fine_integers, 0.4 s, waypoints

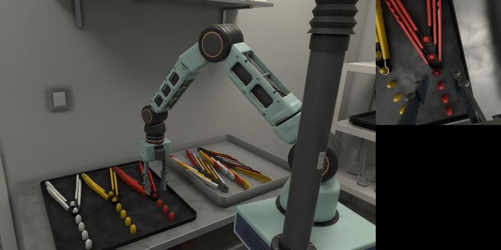R 479 266 60, 1 -1 -100, 15 -99 1, 50. Base. Camera -447 525 614, 88 -36 -31, -37 -93 3
47867,26618,6048,31256,2352,146,4972,0,0,0

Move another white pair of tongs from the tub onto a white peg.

47023,19646,10276,31331,2495,116,4972,-6,3,0
